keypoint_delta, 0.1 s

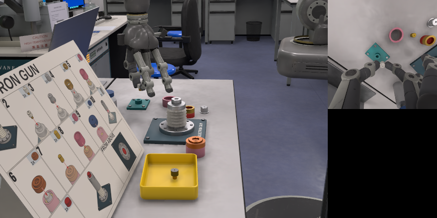R -80 346 1181, 0 100 0, 57 0 -82, 11, tips 0 -18 175, 30 108 169, 0 16 178, -30 107 170. Camera 427, -1 34 94, 100 2 0

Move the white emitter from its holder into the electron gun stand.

R521475459507500491495500509t500506497i500492505m500489496r500492505
